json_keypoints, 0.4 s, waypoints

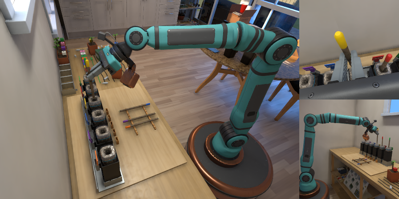R 866 65 1101, 78 26 -57, 35 -94 4, 10. Camera 696 626 1490, -9 -74 -67, -100 5 8
{"arm": {"points": [772.3, 33.3, 1169.3, 860.4, 78.9, 1100.2, 870.7, 51.0, 1101.3]}}

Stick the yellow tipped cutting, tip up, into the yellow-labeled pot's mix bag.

{"arm": {"points": [771.5, 33.9, 1103.2, 860.2, 78.3, 1034.2, 870.0, 51.3, 1035.3]}}
